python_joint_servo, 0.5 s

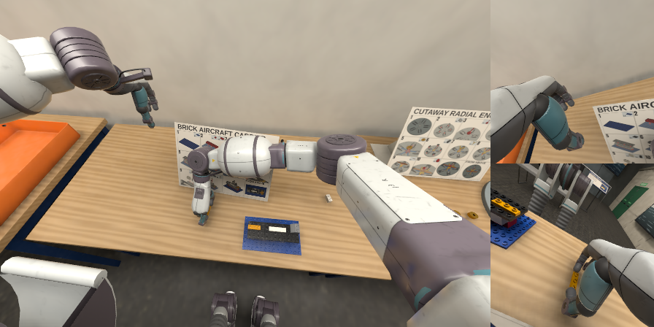R joints 79 4 -103 85 -78 76 83, 394 200 5, 0 0 -100, -100 10 0, 25, tips 24 26 134, 25 88 136, 9 56 79. L joints 121 79 -108 129 55 -75 76, 589 386 350, 0 0 -100, -93 -36 0, 69, tips 21 -13 153, 30 -103 155, 6 -102 154. Torso joints 529. Base. Camera 150 9 734, 58 7 -81, 12 -99 0
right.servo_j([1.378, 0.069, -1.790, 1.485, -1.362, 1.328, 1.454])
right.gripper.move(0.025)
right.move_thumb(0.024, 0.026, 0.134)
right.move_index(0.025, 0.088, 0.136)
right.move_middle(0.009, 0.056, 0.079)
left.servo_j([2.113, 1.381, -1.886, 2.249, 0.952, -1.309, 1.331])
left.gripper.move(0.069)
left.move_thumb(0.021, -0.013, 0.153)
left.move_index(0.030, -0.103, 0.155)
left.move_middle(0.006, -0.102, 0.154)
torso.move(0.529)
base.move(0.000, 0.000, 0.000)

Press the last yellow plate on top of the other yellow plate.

right.servo_j([1.441, 0.150, -1.772, 1.647, -1.334, 1.367, 1.525])
right.gripper.move(0.010)
right.move_thumb(0.024, 0.033, 0.132)
right.move_index(0.026, 0.080, 0.133)
right.move_middle(0.009, 0.056, 0.078)
left.servo_j([2.113, 1.380, -1.886, 2.250, 0.952, -1.310, 1.332])
left.gripper.move(0.068)
left.move_thumb(0.021, -0.014, 0.153)
